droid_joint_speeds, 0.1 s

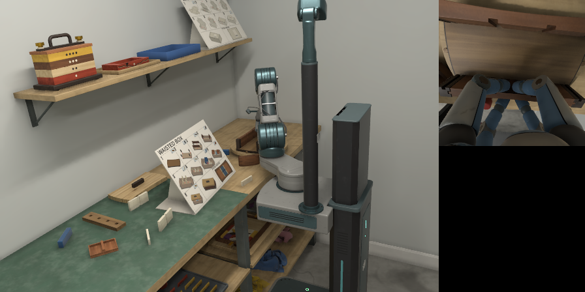R joints 33 28 25 92 5 64 65, 386 -451 89, -5 1 -100, -65 -76 3, 20, tips 0 -18 156, 15 0 155, 0 21 157, -17 0 156. Torso joints 578. Base. Camera -485 1410 817, 50 -79 -35, -86 -51 -9

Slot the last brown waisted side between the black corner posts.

[0.00, -0.01, 0.01, -0.02, 0.00, 0.01, 0.00, 0.96, 0.000, -0.266, 0.179, 0.329, 0.000, 0.296, 0.000, 0.395, 0.318, -0.358, 0.000, 0.319, 0.001, 0.000, 0.000, 0.00]
